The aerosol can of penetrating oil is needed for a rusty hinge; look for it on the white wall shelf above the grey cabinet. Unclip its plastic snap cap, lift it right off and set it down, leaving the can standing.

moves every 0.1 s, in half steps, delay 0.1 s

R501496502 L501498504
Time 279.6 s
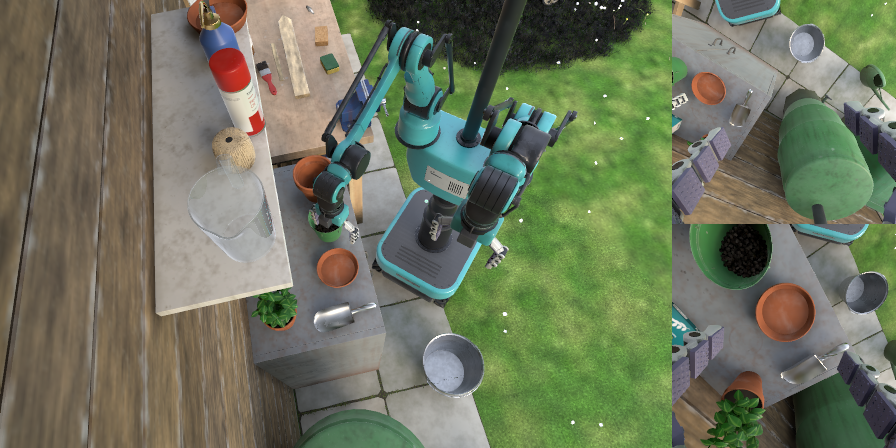C563 R483789389500600500584500445116e539697475 L557717341500600500584500445116e606705415

R499482504497500503500 L500496506498502501500
R496460508492502509500 L498496513497504503500
R493424511484506516500 L497494522494506506500
R488390516476508522500 L494494533492508509496
R485366519471510528500 L491492543488510510500
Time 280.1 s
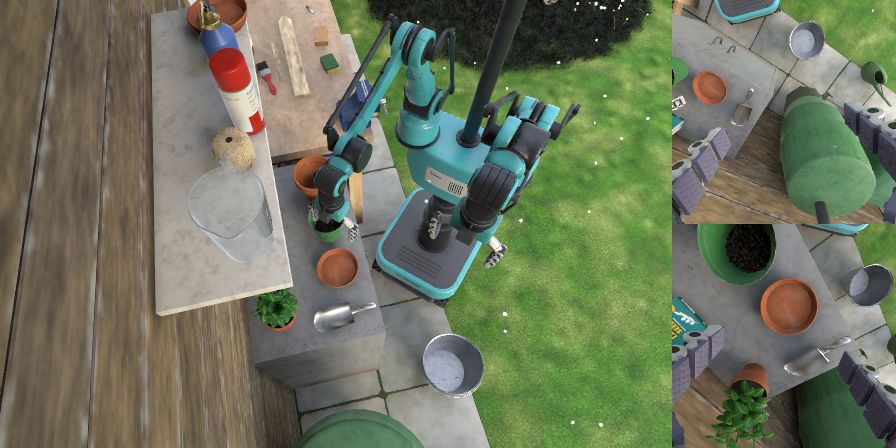C563 R482783390495600496583501444116e541695479 L557717342499600499583500444114e608703418

R484352522468510531500 L488492548487512512500
R481346521467510534500 L485492553485514513500
R481344521467510534500 L483492554484516516495
R479342519465510534500 L483490558484518516500
R481342521465510534500 L483490558482518516500
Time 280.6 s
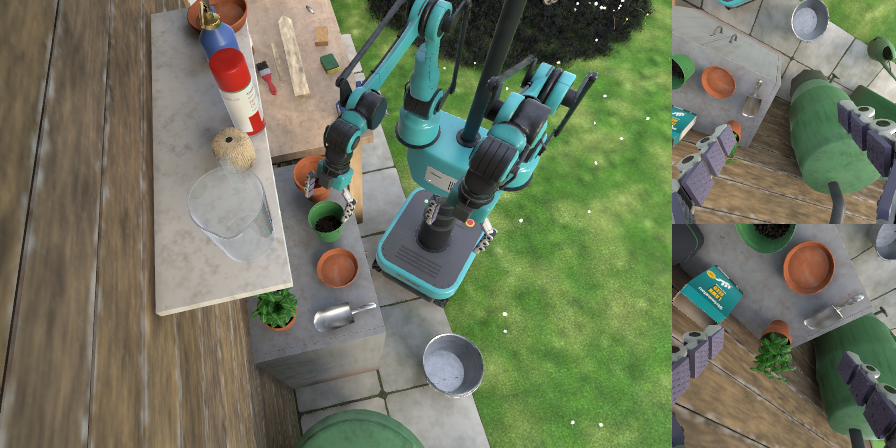C563 R478755394475594477578505438116e553689496 L554716351490599490577502437107e616694434

R481342521465510534500 L483490558484518516500
R481342521465510536500 L483490558484516516496
R481340521465510536500 L483490558484516516500
R481340521465510536500 L483490558484516516500
R481338521465510534500 L484490555484516516500
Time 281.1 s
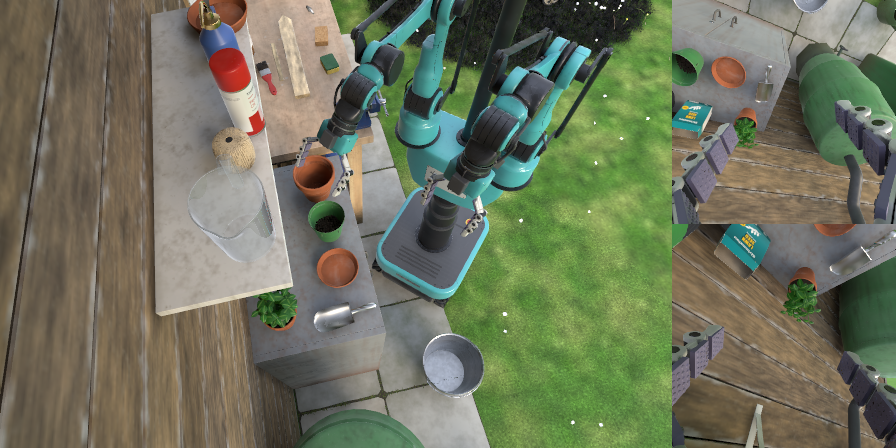C563 R474725397453579460572508431116e562688511 L550715362478596481569502428103e626689449

R481340521465510534500 L483490554484516516500
R481338521465512534500 L485490547488514514500
R481340521465512536500 L487492540489512512497
R481338521465510536500 L491494532492510509500
R483338520465510536500 L495494523494506506500
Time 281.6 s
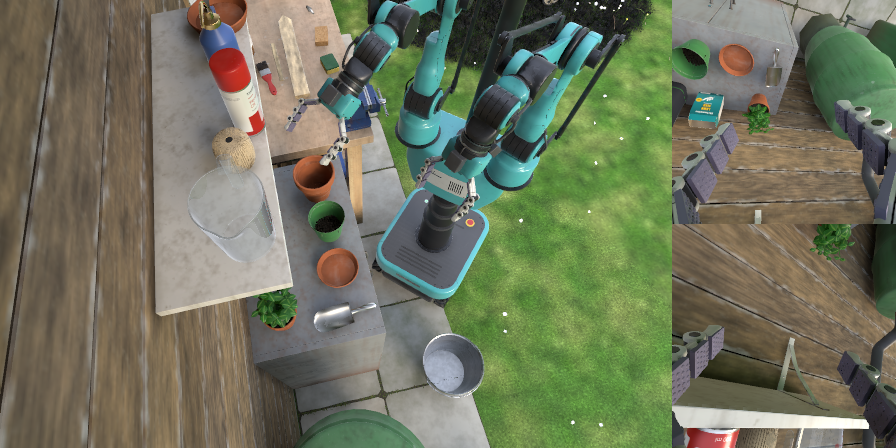C563 R470695401435556449565507424116e567689518 L547713371468591475562500422100e635688460

R484338522465510536500 L497494516
R484338522465510534500 L499496511497502503500
R483342520465510534500 L502496506
R483348520467510534500
R486368517470508531500
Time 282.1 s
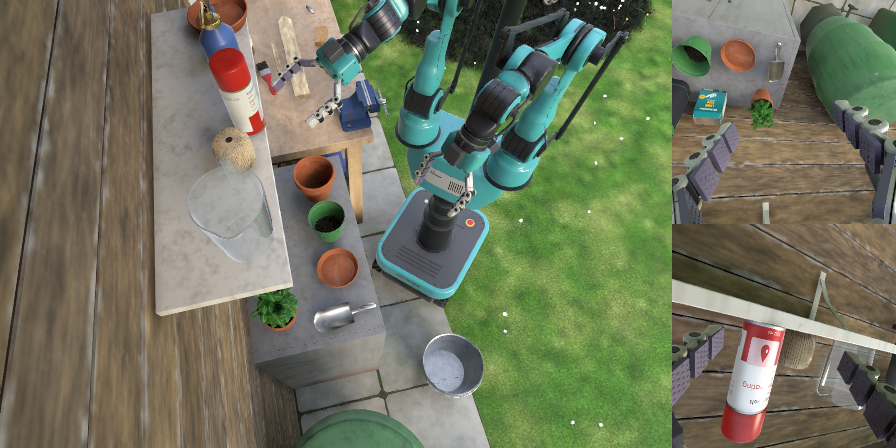C563 R467665405422529444559503419116e568690520 L546713373465590473560500420100e638688463

R490394514476506524500
R495428510483504518500
hold
hold
hold
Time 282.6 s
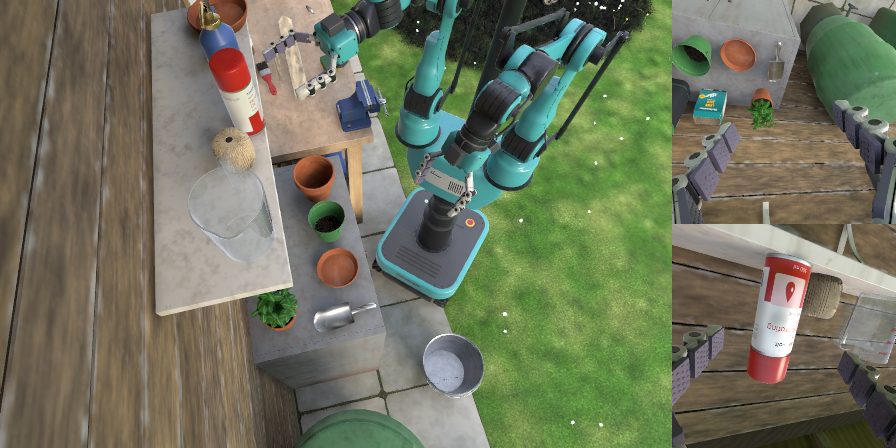C563 R465648407418511445556500417116e567689519 L546713373465590473560500420100e638688463

hold
hold
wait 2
R503494503 L503496503
R504494505
L503494503
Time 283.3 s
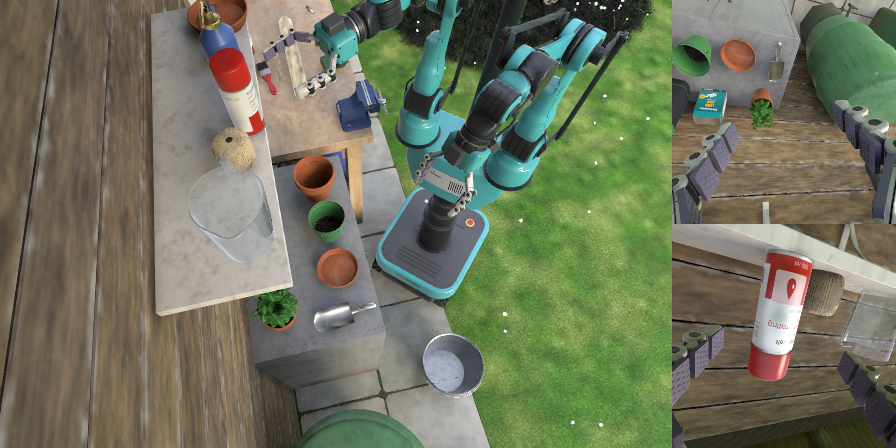C563 R465648407417510445556500417116e567689519 L546713373465590473560500420100e638688463

hold
L503496503
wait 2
R493494498500506500478
R486492494500512500500
R475492489500514500500
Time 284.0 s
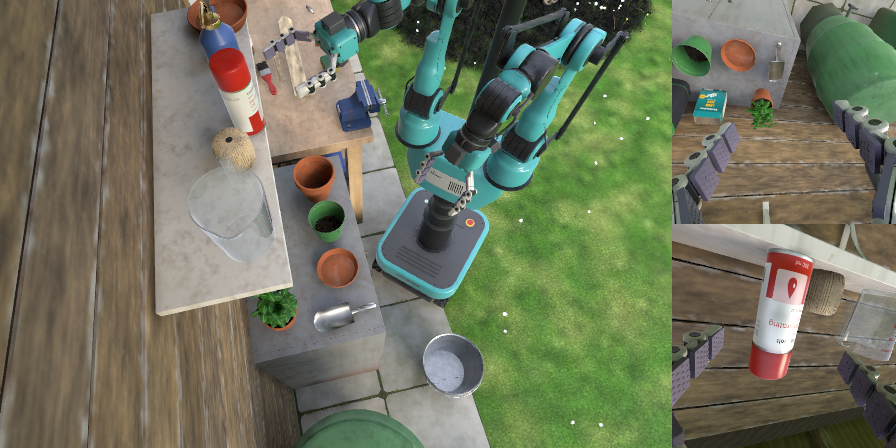C563 R465648407417510445555500417116e567689519 L546713374465590473560500420100e638689463

R473496488500512500500
R481496492500508500500
R491496497
R499496503
hold
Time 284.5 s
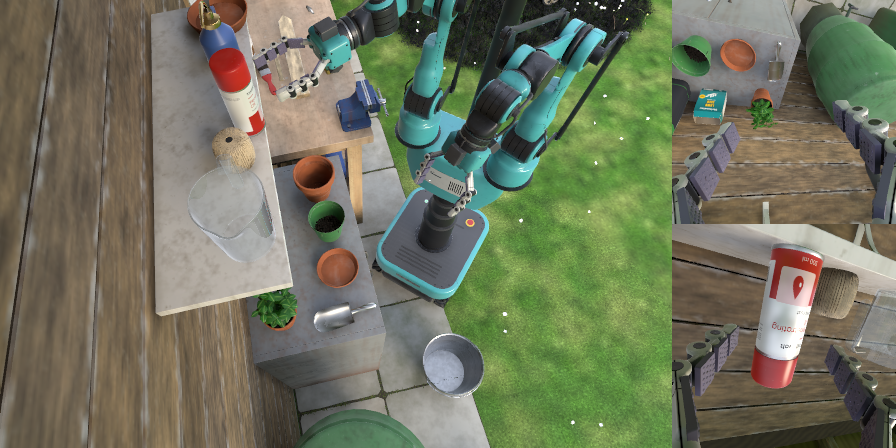C563 R460647405413511451549500413094e564689514 L546713373465590473560500420100e639689463

hold
hold
hold
hold
hold
R487496493
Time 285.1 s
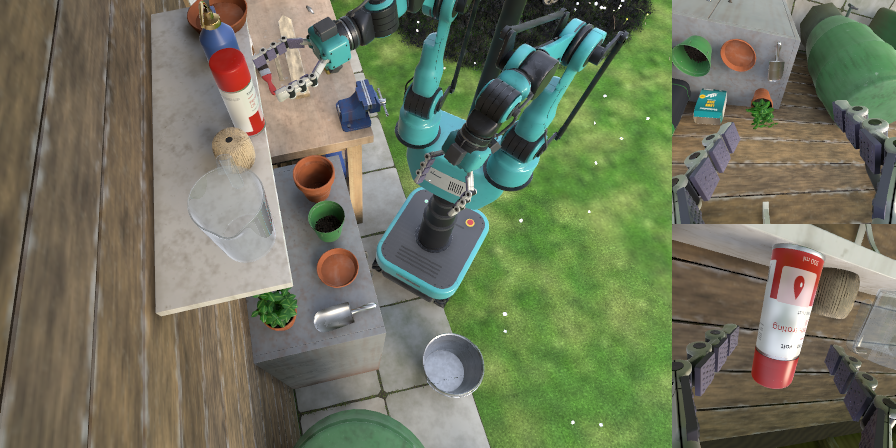C563 R460647405413511451549500413094e564689514 L546713374465590473560500420100e638689463

R472496484
R454496475500502500500
R447498471
R445498471
R448496475500502500500
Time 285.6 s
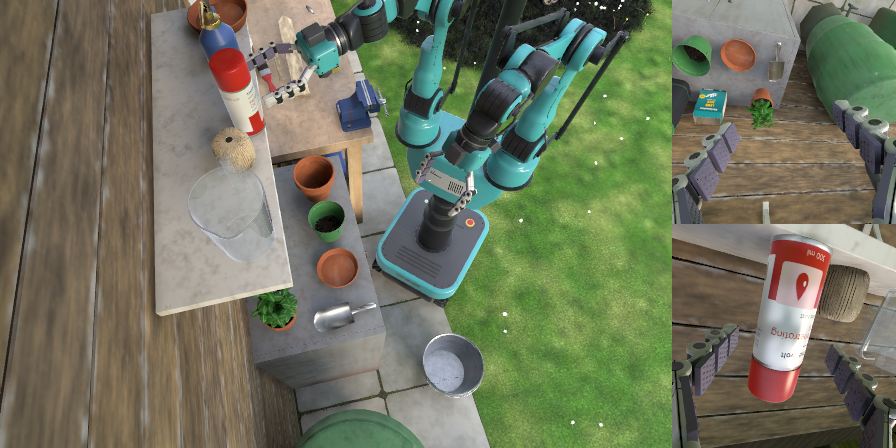C563 R453647401413511452548500413094e560688508 L546713373465590473560500420100e638688463

R453496479501504502500
R463496482
R475498487
hold
hold
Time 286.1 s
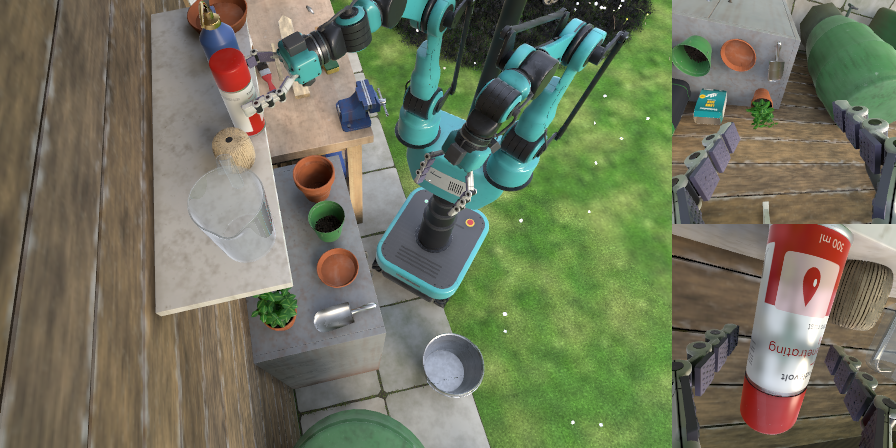C563 R445647397412511453547500412094e555689501 L546713374465590473560500420100e639689463

R503496503500500500460
R503496503500500500460
R503496503500500500460
R503496501500500500460
R503496501500500500460
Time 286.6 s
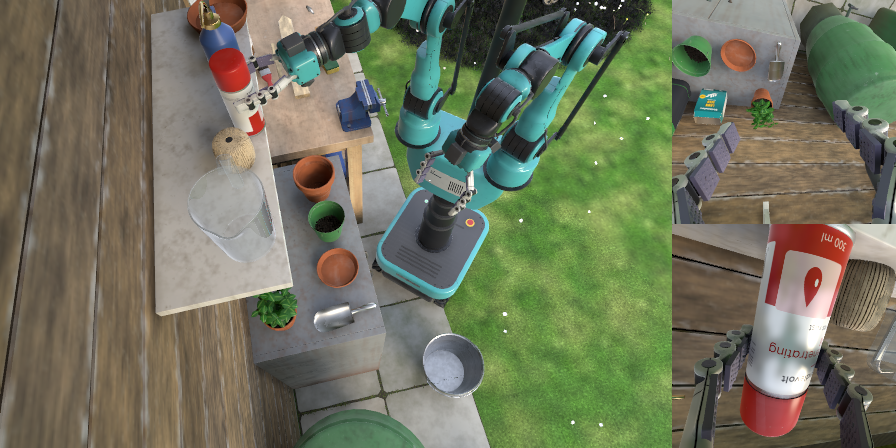C563 R444647397412511453547501412064e554689500 L546713374465590473560500420100e639689463

R503496501500500500490
R503496501500500500490
R503496501500500500490
hold
R503496503
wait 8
R516488505
R532482509498500501500
R555482514498498501500
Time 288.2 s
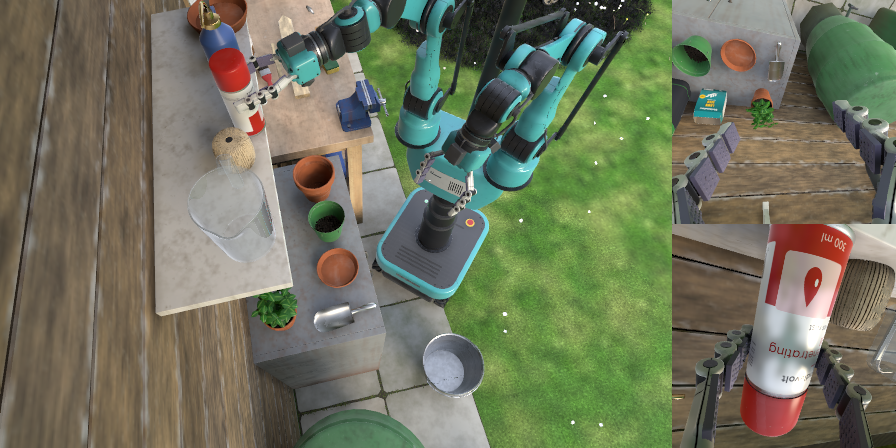C563 R445647397412511453547501412064e554689500 L546713374465590473560500420100e639689463

R575486518
R590490520500494500500
R599494521500492500500
R610502522500490500500
R612518523500490500500
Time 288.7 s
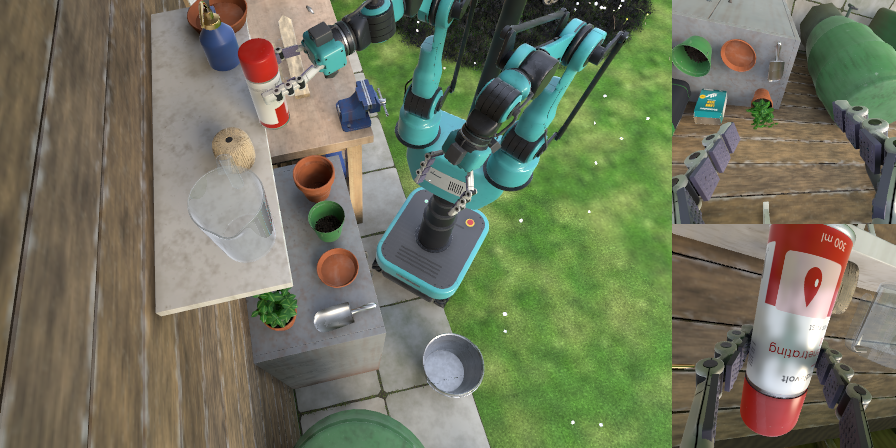C563 R460645400413510451549500413064e560688508 L546713374465590473560500420100e639689463

R595556520500490500500
R567596514499490498500
R542628508499490498500
R526644502499492498500
R521648500501492497500
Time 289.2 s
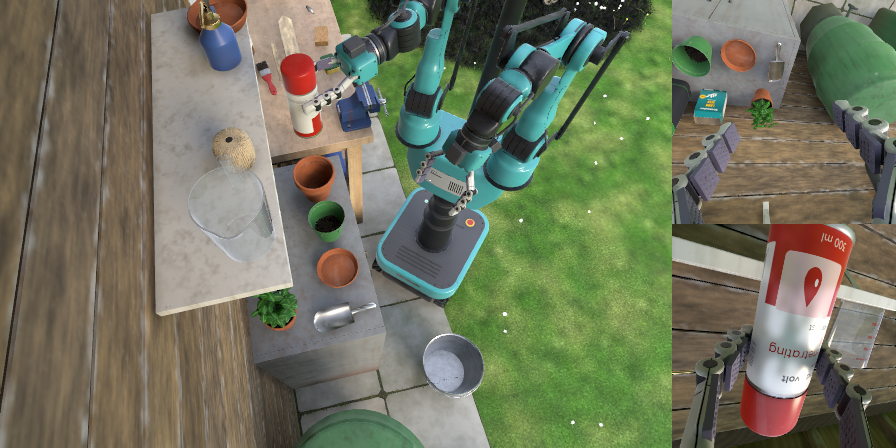C563 R474660402417509446555500416064e568690525 L546713374465590473560500420100e638688463

R521650502501492497500 L499498503
R521648502501492497500 L483498514500502500500
R522648503502492499500 L462498525500504500497
R520648502502492499500 L429500541500508500500
R518650503502492499500 L402500556501510502500
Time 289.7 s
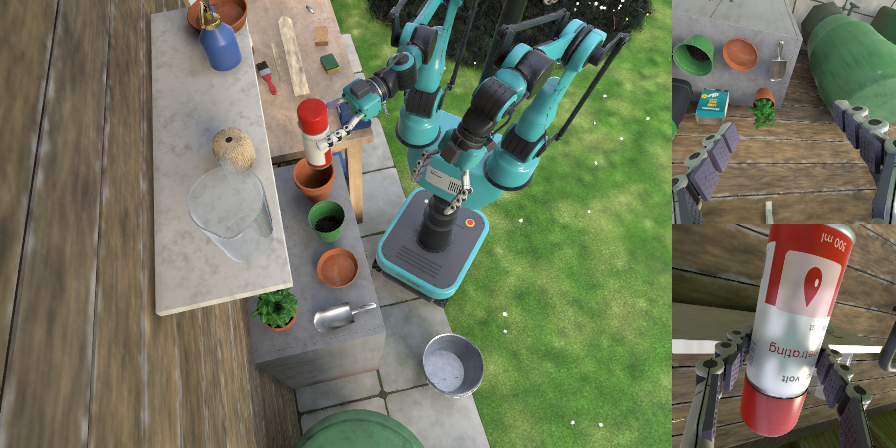C563 R478690402420509441559500419064e573694536 L543713375465590474559500419100e638688462

R518650503501492497500 L385502566499510503500
R520650502501492497500 L376502571499512503500
R520648502501492497500 L374502574499512503500
R520646502501492497500 L372502574499512504497
R519642500501492497500 L372502574501512504500
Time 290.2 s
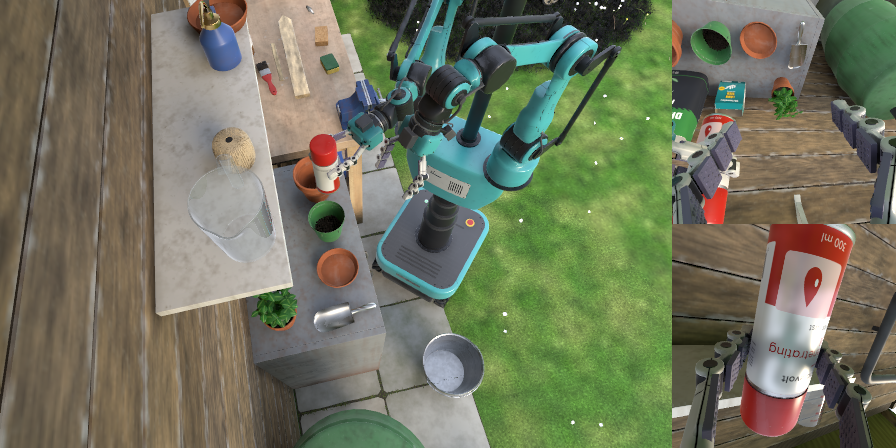C563 R481720402423509437563500422064e573695538 L520714387462589475554499416095e631688457

R519632500501492497500 L372502572501512504500
R515608501501492497500 L378502570501512502500
R513580502 L386502565499512503500
R509546503 L408502554
L434500542499506504500
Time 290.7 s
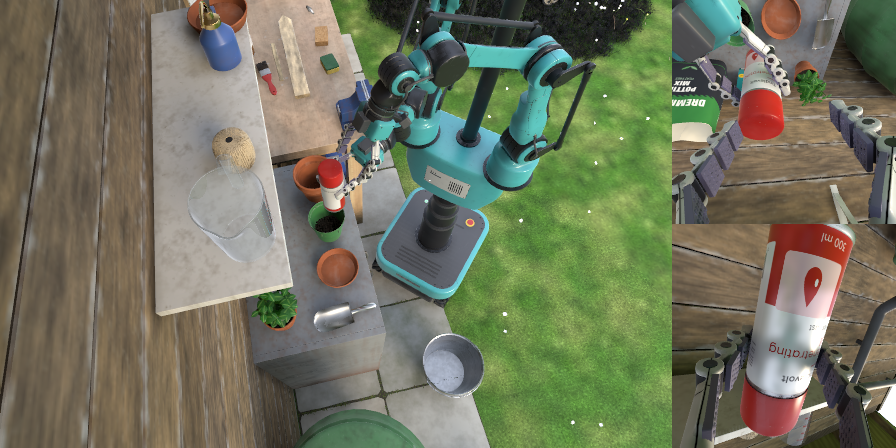C563 R483744402426510434567499425064e570692529 L494715401460589478547499412094e614691451

L462498527501504504500
hold
L497496505501502502500
hold
hold
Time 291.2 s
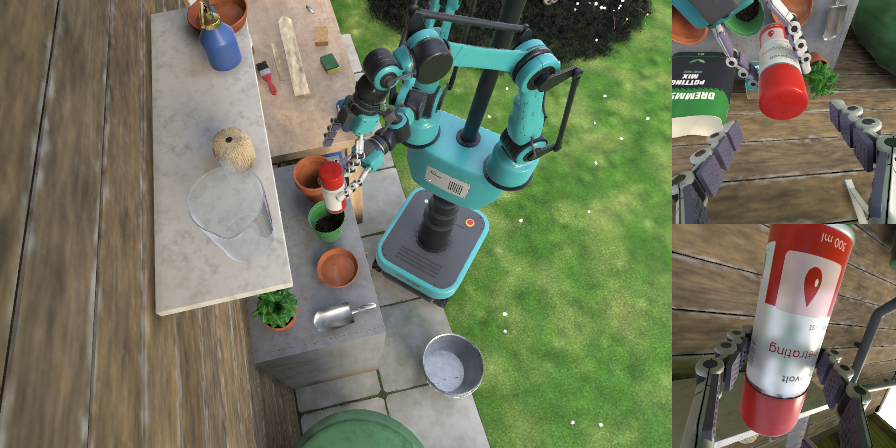C563 R484745402426511434567499426064e570692529 L489715405458588479545500411094e610692450

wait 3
R504496499 L506496500
hold
L506496500
hold
hold
L496514495500500500495
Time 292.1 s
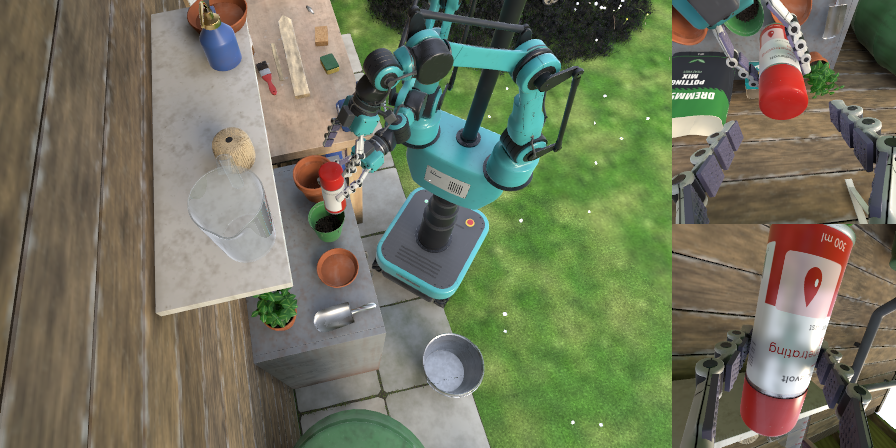C563 R484745401426511434567499425064e569691529 L489715404458588479545500411094e611692450

L486532490500500500492
R504496501 L476552484
L471560482
L474558485
L479548488
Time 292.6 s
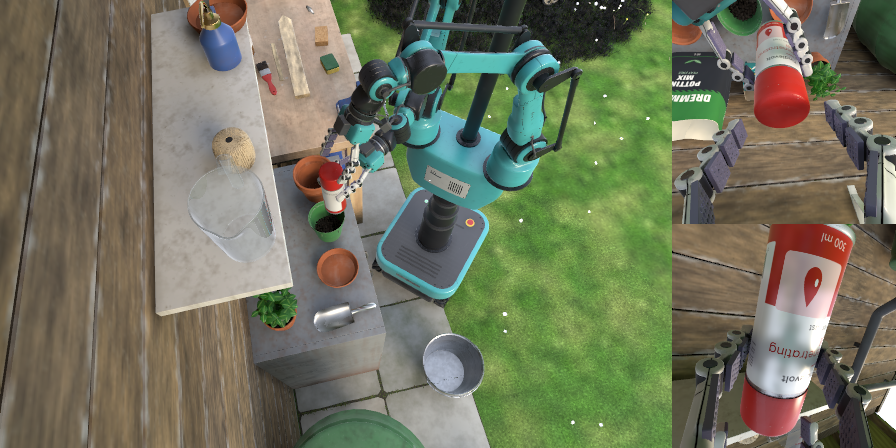C563 R484745401426511434567499425064e569691529 L486722402458588479545500411086e609692450

L487530493
L495514497500500500497
hold
L504498501500500500460
L504496501500500500460
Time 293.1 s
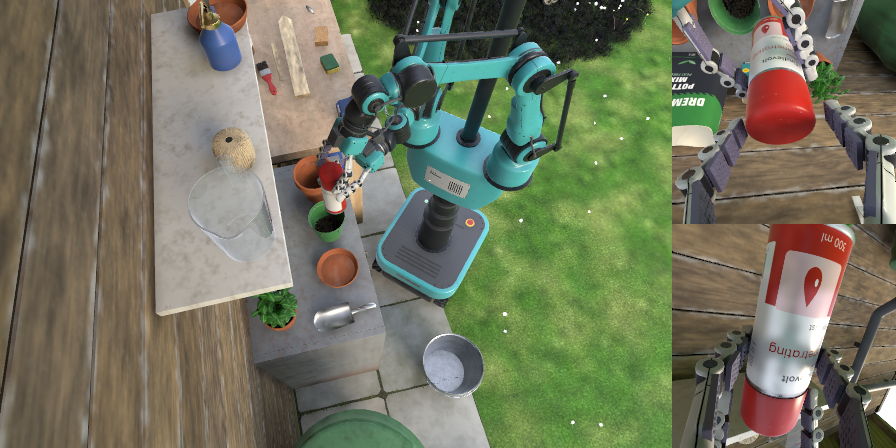C563 R484745401426511434567499425064e569691529 L482729401458588479545500411080e608693449

L504496501500500500460
L504496501500500500490
L504496501498500501490
L504492501495500497490
L504488499490500495500
L506482498486500494500
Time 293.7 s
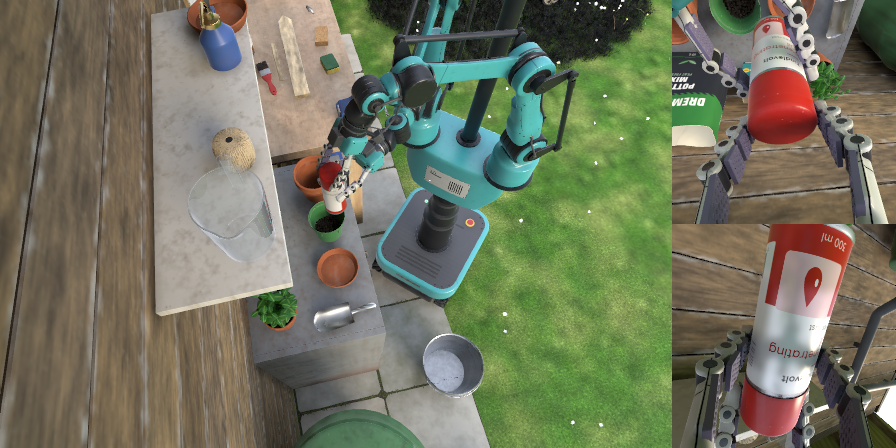C563 R484745401426511433567499426064e569691529 L482729401458588479545500411064e608693449

L506478498483500493500
L508470498482500491500
L506466498485500492500
L503462503495500497500
L503454501503500503500
